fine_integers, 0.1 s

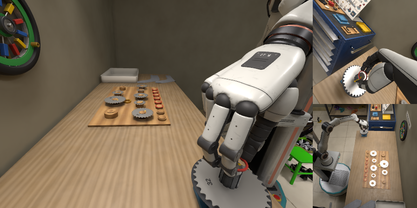R 469 610 137, 0 0 -100, 89 46 0, 35, tips 23 37 177, 34 93 178, 9 94 178, -14 61 79, -32 59 72. Base. Camera 611 808 319, 1 -92 -39, -100 -3 3
46902,60978,13745,16316,26813,29,3492,2258,3722,17683,3381,9314,17778,908,9376,17775,-1401,6144,7921,-3153,5906,7228,0,0,0

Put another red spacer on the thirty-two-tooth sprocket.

46873,61034,13437,16328,26812,35,1992,2331,4429,17562,3326,8968,17701,903,9091,17679,-1423,6096,7944,-3103,5904,7238,0,5,0
